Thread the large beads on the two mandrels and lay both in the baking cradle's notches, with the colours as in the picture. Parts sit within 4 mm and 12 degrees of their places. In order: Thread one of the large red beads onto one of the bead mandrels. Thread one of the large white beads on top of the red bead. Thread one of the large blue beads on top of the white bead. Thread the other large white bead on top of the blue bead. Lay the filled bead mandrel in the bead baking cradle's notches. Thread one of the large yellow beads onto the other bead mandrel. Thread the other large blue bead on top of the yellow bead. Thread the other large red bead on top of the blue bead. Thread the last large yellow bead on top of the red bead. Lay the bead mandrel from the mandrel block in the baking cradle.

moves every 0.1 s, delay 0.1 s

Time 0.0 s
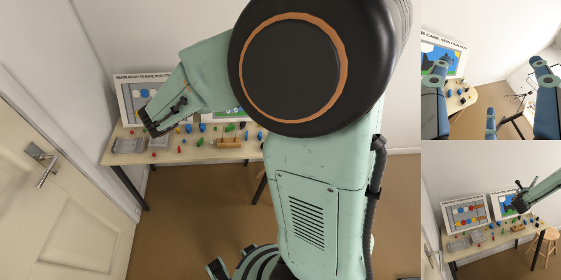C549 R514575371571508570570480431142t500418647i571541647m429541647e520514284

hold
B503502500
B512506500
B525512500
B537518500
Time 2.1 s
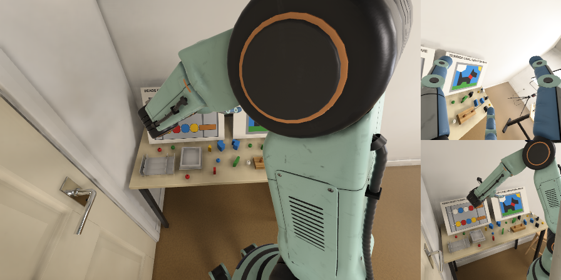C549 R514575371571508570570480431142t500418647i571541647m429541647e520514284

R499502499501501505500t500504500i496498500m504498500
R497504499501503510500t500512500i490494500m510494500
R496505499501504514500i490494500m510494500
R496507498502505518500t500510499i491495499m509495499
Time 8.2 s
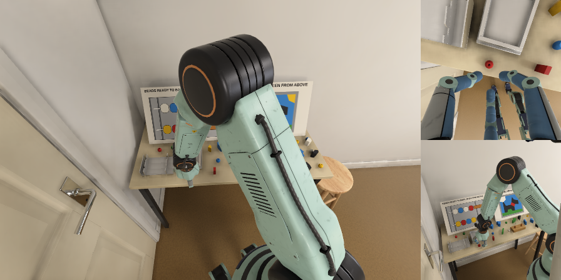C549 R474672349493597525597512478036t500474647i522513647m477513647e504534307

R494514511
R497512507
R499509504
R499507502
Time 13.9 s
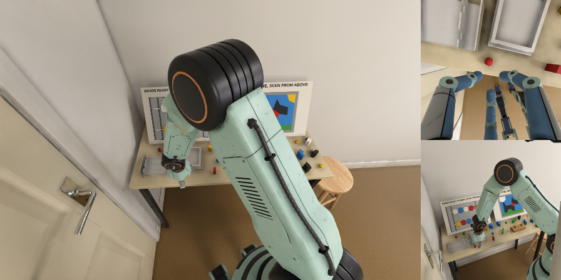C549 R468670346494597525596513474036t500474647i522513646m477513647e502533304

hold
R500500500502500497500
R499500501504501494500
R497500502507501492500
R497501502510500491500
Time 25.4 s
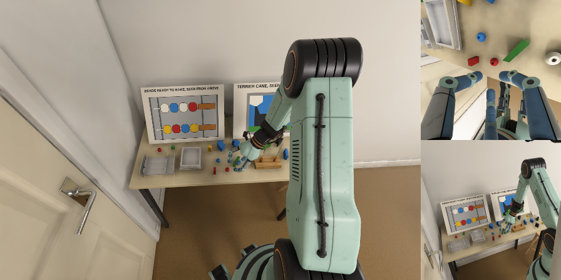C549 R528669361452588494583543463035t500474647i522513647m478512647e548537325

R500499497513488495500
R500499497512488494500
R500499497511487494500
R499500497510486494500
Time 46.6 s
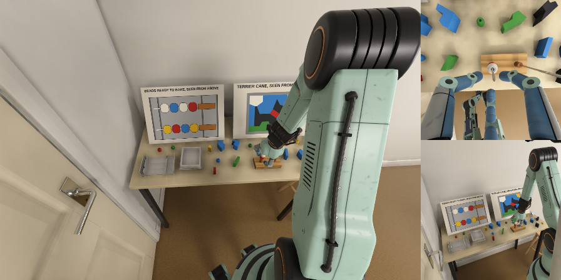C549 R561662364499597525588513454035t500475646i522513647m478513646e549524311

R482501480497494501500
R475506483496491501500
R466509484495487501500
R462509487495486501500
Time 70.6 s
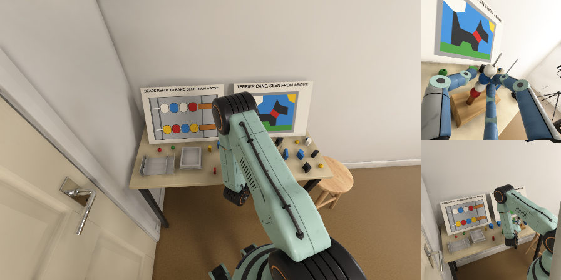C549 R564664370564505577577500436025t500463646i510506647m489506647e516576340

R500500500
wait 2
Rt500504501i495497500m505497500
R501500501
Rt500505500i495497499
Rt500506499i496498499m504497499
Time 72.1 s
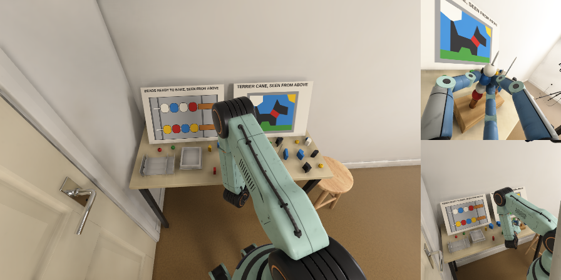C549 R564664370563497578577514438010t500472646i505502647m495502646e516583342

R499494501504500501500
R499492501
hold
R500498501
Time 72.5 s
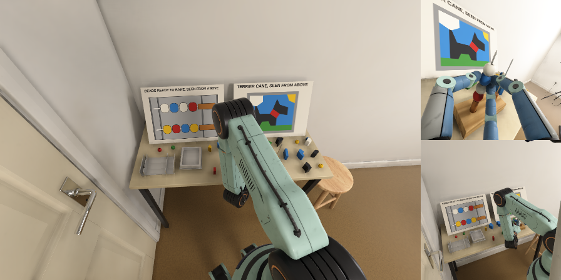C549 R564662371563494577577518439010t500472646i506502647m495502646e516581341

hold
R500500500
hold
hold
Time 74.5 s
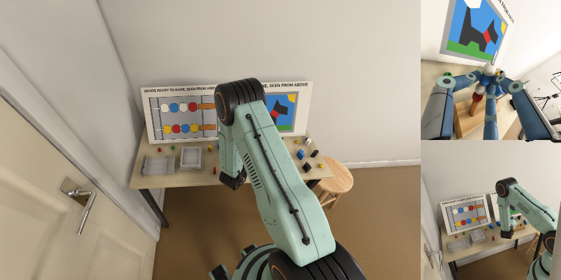C549 R560661382565519573575476439011t500472646i506502647m495502647e517562336

R495505513482500495500
R496506512482500494500i478489485
R497507511482501494500
R496508510483501494500
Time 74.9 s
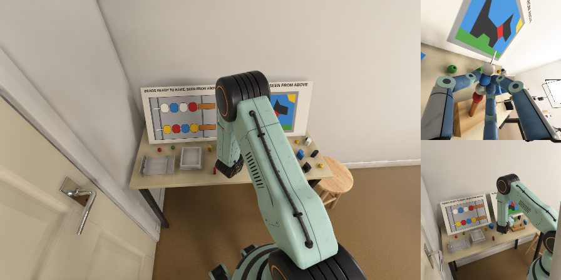C549 R559664387568531566572454448011t500472646i506502647m495502647e518558334

R496508509483500494500
R497508509482500494500
R498508508482501494500
R498508507482501494500
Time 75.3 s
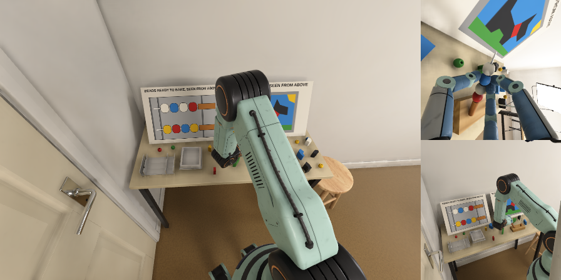C549 R557668391572541556566435462011t500472646i506502647m495502647e517559334

R497506506482500494500i479489485
R498505504483500493500
R499504503483500493500
R499501504482501494500
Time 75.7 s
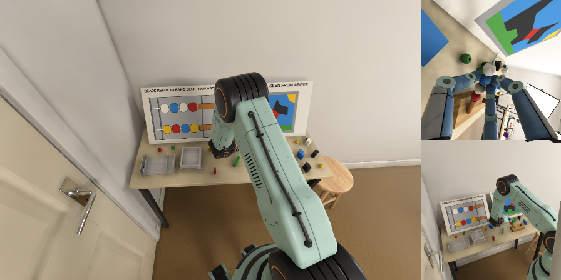C549 R557671393577546544558421481011t500472646i506502647m495502647e517561335

R498491504483501496500
R495482503484499497500
R482479500486495498500
R466481496488491501500
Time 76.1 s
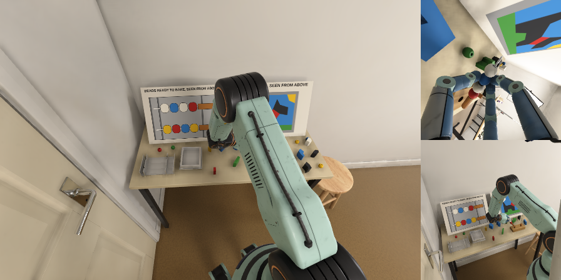C549 R554666394580551533553415502011t500472646i506502647m495502647e516557333

R455483495489488503500
R451487494489486504500
R450491494490485504500
R449493494491485504500
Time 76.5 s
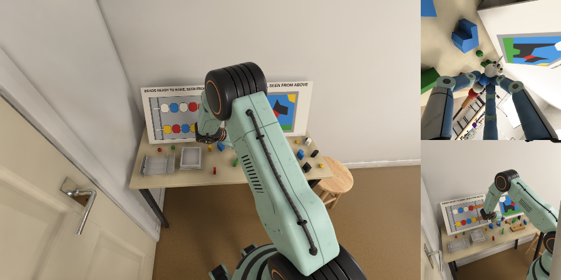C549 R534660392570560538554420527011t500472646i506502647m495502647e510549325

R449494494491485504500
R449496494491485504500
R448498494492485504500
R448499494492485504500
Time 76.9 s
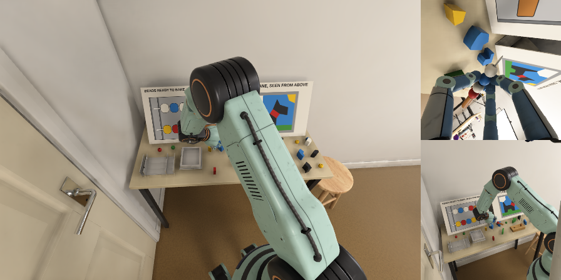C549 R511658389557569544549428549011t500472646i506502647m495502647e504545318

R448500494492484504500
R449501494493484504500
R448500493494484503500
R447500493494483503500
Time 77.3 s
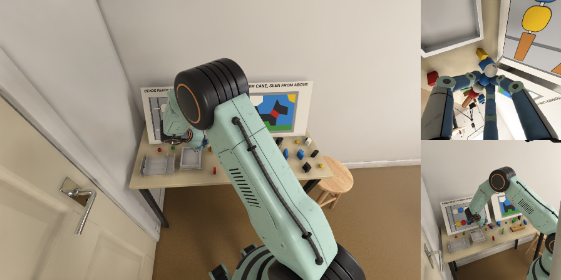C549 R488658387542576549539436567011t500472646i506502647m495502647e498544313

R448502493494483504500
R448503494495484504500
R448505494496484504500
R448507493496484503500
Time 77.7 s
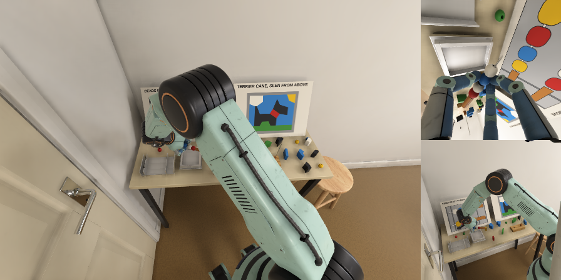C549 R464659384526582551523443579011t500472646i506502647m495502647e492547310

R450511493496484503500
R450513494496484503500
R453513494497485503500
R459512495498487503500
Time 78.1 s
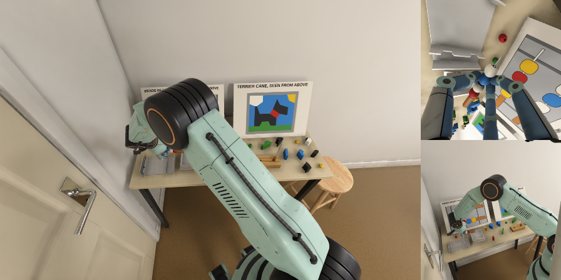C549 R442664381511585551505449586011t500472646i506502647m495502647e485553309

R469509496499490502500
R479507497499493502500
R489504498
hold
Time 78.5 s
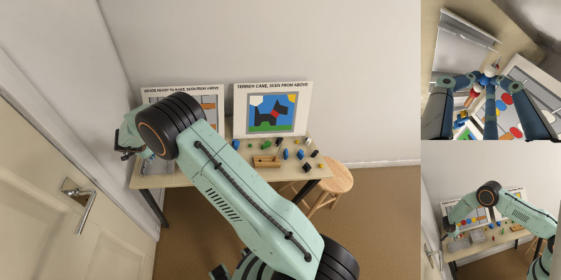C549 R429668379503587550495450587011t500472646i506502647m495502647e482558309

hold
hold
hold
hold
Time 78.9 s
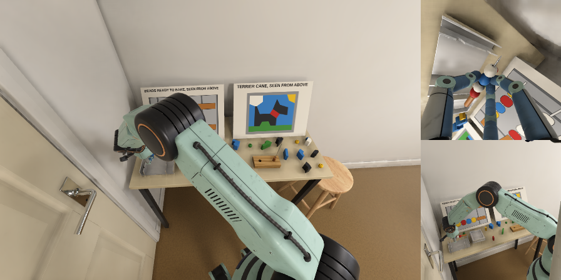C549 R429668379502587550495450587011t500472646i506502647m495502647e482558309

hold
hold
hold
hold
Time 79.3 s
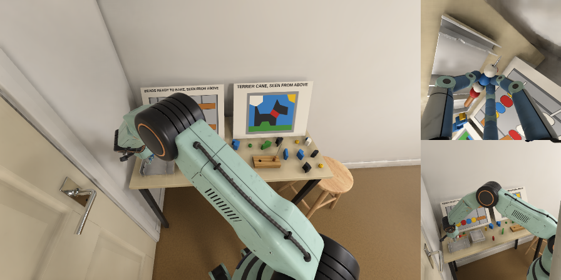C549 R429668379502587550495450587011t500472646i506502647m495502647e482558309

hold
hold
hold
hold
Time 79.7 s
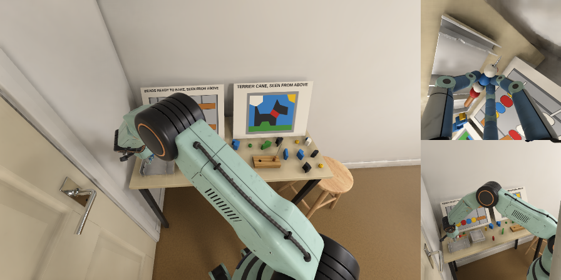C549 R429668379502587550495450587011t500472646i506502647m495502647e482558309

hold
hold
hold
hold
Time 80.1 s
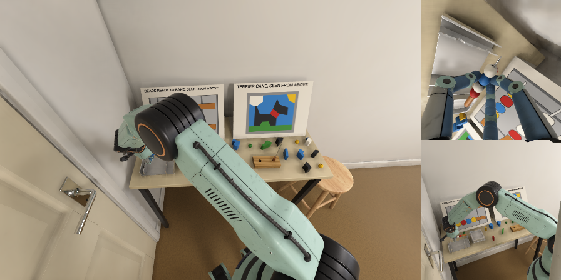C549 R429668379502587550495450587011t500472646i506502647m495502647e482558309

hold
hold
hold
hold
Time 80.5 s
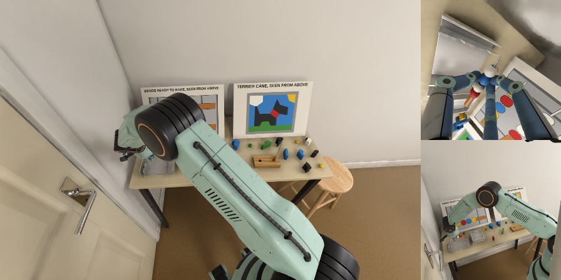C549 R429668379502587550495450587011t500472646i506502647m495502647e482558309

hold
hold
hold
hold
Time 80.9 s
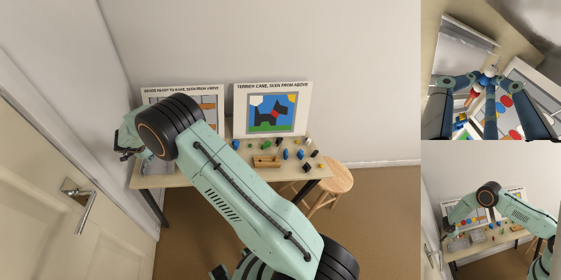C549 R429668379502587550495450587011t500472646i506502647m495502647e482558309

hold
hold
hold
hold
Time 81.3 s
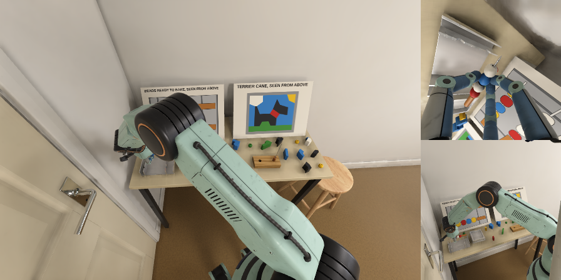C549 R429668379502587550495450587011t500472646i506502647m495502647e482558309

hold
hold
hold
hold
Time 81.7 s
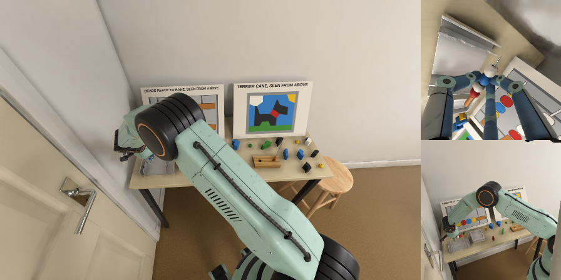C549 R429668379502587550495450587011t500472646i506502647m495502647e482558309

hold
hold
hold
hold
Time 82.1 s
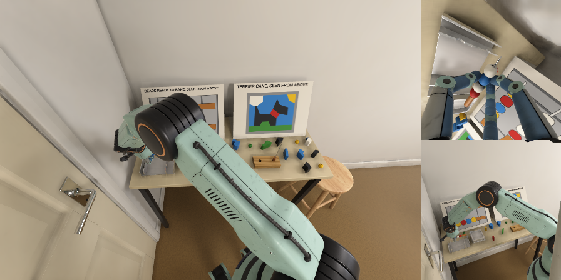C549 R429668379502587550495450587011t500472646i506502647m495502647e482558309

hold
hold
hold
hold
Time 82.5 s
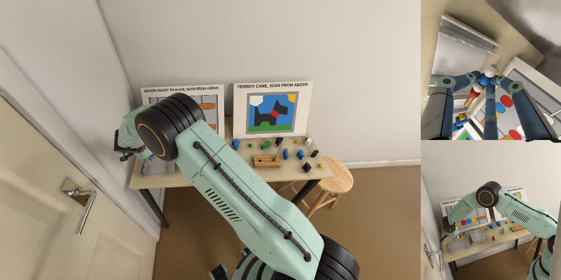C549 R429668379502587550495450587011t500472646i506502647m495502647e482558309

hold
hold
R498505500
R497511500
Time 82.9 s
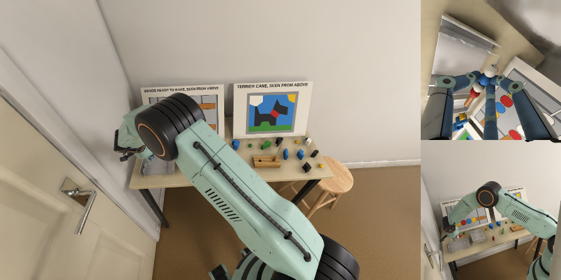C549 R429668379502587550495450587011t500472646i506502647m495502647e481558309

R497512500
R498510499
R499511499
R501513500500500499500
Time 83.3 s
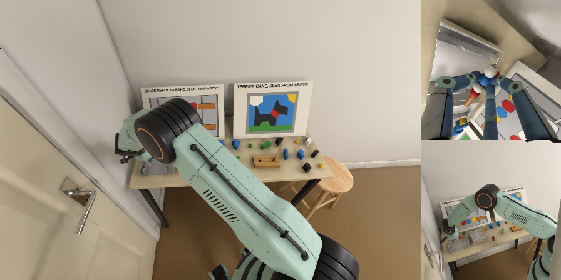C549 R428673379502587550495450587011t500472646i506502647m495502647e480562309

R504511501500500497500
R505507501501500494500
R502505500501500489500
R497503499501500487500
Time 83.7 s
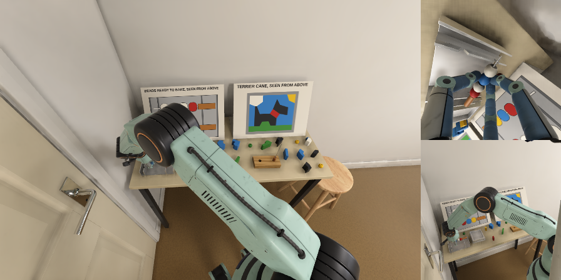C549 R429677379508586551492450586011t500472646i506502647m495502647e477567310

R495502499500500491500
R496501499
R497500500
R497500500501500501500
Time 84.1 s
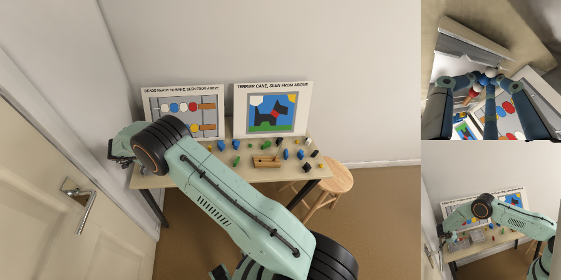C549 R428678379517585551487451586011t500472646i506502647m495502647e475572309

R499501500500500506500
R502502500499500512500
R503501501499500512500
R501500500499500508500
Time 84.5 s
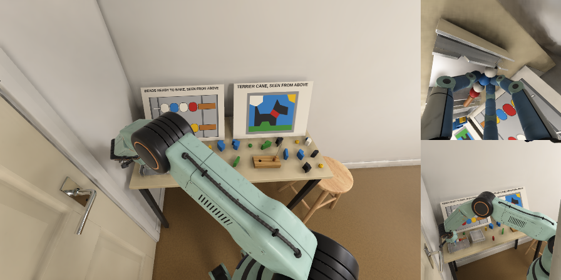C549 R428678379507586550493450586011t500472646i506502647m495502647e478567310

R500500499500500504500
R501500500500500502500
hold
hold
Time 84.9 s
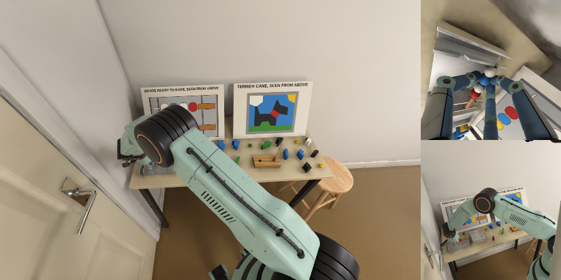C549 R428678379502586550496450586011t500472646i506502647m495502647e479565310

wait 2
Rt500494500i504503500m496503500
Rt500491500
Rt500491500
Ri504503500m496503500
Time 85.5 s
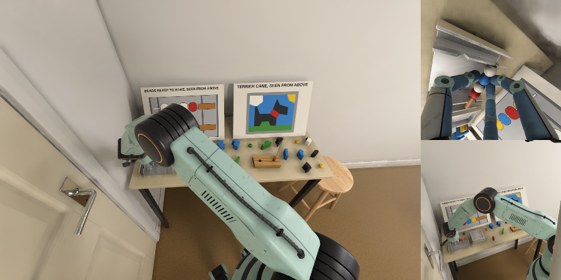C549 R428678379502587550496450587019t500466646i508504647m492504647e479565310

Rt500500501m496502500
Rm497502500
hold
Rt500501500
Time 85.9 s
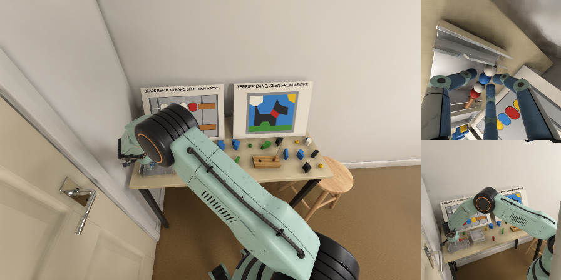C549 R428678379502587550495450587025t500464647i511506647m489506646e479565310

hold
hold
hold
R500496498
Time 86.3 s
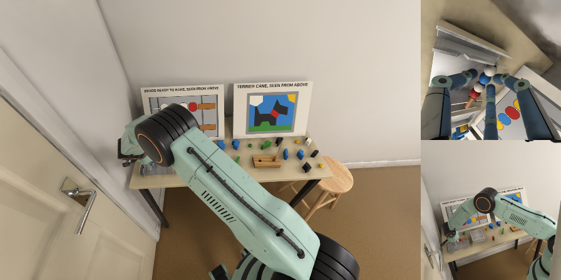C549 R428678379502587550495450587026t500465647i512506647m488507647e479565310

R500491495
R500485494
R500482495
R500487497
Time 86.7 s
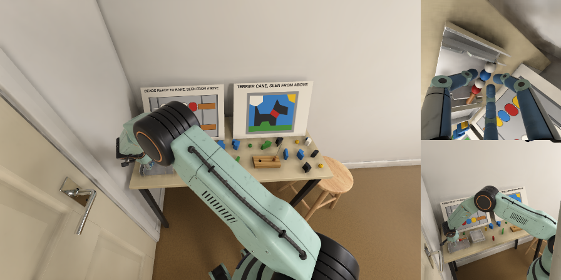C549 R428673377502586550496450586026t500465647i512506647m488507647e480560308

hold
hold
hold
hold
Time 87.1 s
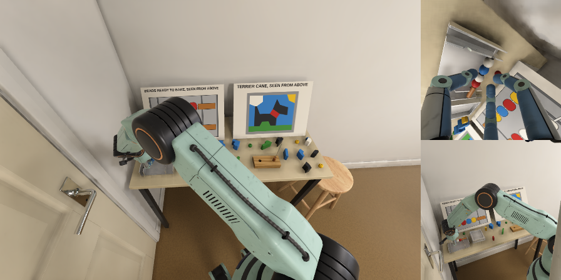C549 R428671376502587550495450587026t500465647i512506647m488507647e480560308

hold
hold
hold
hold
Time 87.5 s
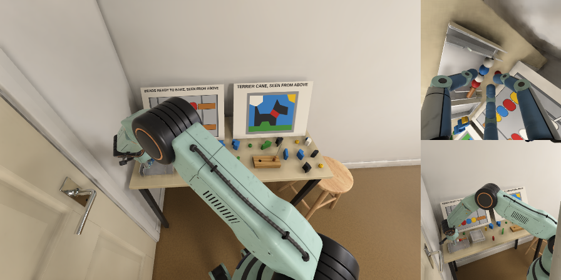C549 R428671377502587550495450587026t500465647i512506647m488507647e480560308

hold
hold
hold
hold
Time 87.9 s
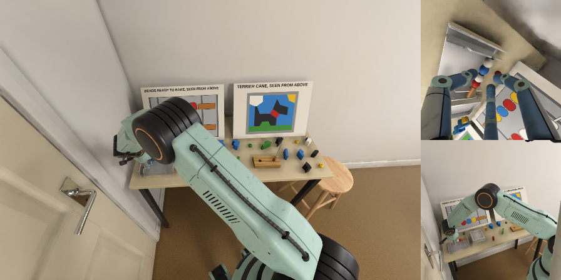C549 R428671377502587550495450587026t500465647i512506647m488507647e480560308

hold
hold
hold
hold
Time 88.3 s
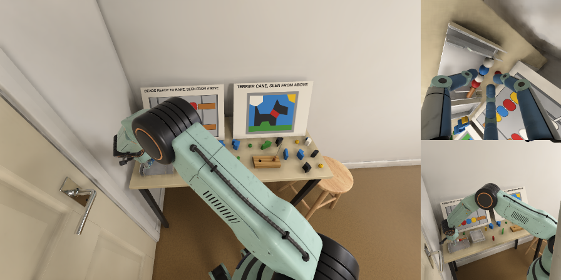C549 R428671377502587550495450587026t500465647i512506647m488507647e480560308

hold
hold
hold
hold
